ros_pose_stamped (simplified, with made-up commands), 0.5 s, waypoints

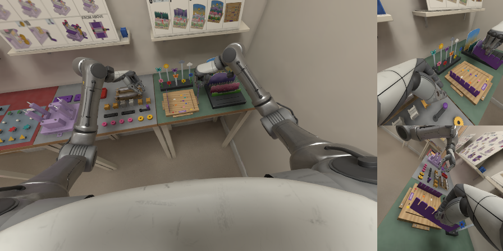R 654 -122 128, 8 14 -99, 18 97 16, 0, tips 18 46 133, 18 57 135, 7 49 67, -11 47 60. L 641 188 138, -25 -47 -85, -94 33 9, 3, tips 16 -36 135, 17 -64 135, 7 -47 81, -11 -44 72. Base. Camera 123 -7 620, 50 -5 -86, -11 -99 0
right_pose: {position: {x: 0.6538, y: -0.1224, z: 0.1282}, orientation: {x: 0.094, y: 0.992, z: 0.075, w: 0.033}}
right_gripper: {position: 0.0000}
right_thumb: {thumb_x: 0.0179, thumb_y: 0.0460, thumb_z: 0.1333}
right_index: {index_x: 0.0180, index_y: 0.0569, index_z: 0.1349}
right_middle: {middle_x: 0.0071, middle_y: 0.0487, middle_z: 0.0675}
right_ring: {ring_x: -0.0108, ring_y: 0.0469, ring_z: 0.0601}
left_pose: {position: {x: 0.6410, y: 0.1877, z: 0.1384}, orientation: {x: 0.565, y: -0.778, z: 0.121, w: 0.247}}
left_gripper: {position: 0.0032}
left_thumb: {thumb_x: 0.0161, thumb_y: -0.0362, thumb_z: 0.1347}
left_index: {index_x: 0.0169, index_y: -0.0641, index_z: 0.1355}
left_middle: {middle_x: 0.0070, middle_y: -0.0470, middle_z: 0.0806}
left_ring: {ring_x: -0.0107, ring_y: -0.0437, ring_z: 0.0716}
base: {forward: 0.0000, left: 0.0000, turn_left: 0.000}

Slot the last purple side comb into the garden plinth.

right_pose: {position: {x: 0.6573, y: -0.0861, z: 0.0995}, orientation: {x: -0.038, y: 0.996, z: 0.078, w: 0.027}}
right_gripper: {position: 0.0006}
right_thumb: {thumb_x: 0.0227, thumb_y: 0.0853, thumb_z: 0.1095}
right_index: {index_x: 0.0269, index_y: 0.0175, index_z: 0.1087}
right_middle: {middle_x: 0.0071, middle_y: 0.0486, middle_z: 0.0673}
right_ring: {ring_x: -0.0108, ring_y: 0.0470, ring_z: 0.0601}
left_pose: {position: {x: 0.6411, y: 0.1880, z: 0.1383}, orientation: {x: 0.565, y: -0.778, z: 0.121, w: 0.248}}
left_gripper: {position: 0.0036}
left_thumb: {thumb_x: 0.0155, thumb_y: -0.0360, thumb_z: 0.1347}
left_index: {index_x: 0.0165, index_y: -0.0646, index_z: 0.1356}
left_middle: {middle_x: 0.0070, middle_y: -0.0469, middle_z: 0.0806}
left_ring: {ring_x: -0.0107, ring_y: -0.0439, ring_z: 0.0719}
